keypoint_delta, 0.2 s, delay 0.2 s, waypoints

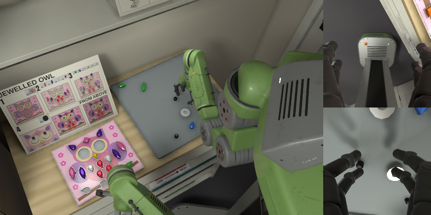R 176 1171 821, -1 100 0, 72 0 -69, 52, tips 18 -34 147, 18 34 146, -18 34 147, -18 -34 147. L -67 1089 287, 0 100 0, 11 0 99, 126, tips 18 74 147, 18 -74 147, -18 -74 147, -18 74 147. Base. Camera 1224, 4 84 54, 100 -5 0

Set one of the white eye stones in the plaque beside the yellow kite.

R544510529500500491506500512t500500500i500500501m500500500r500501500 L500500500 B500500500
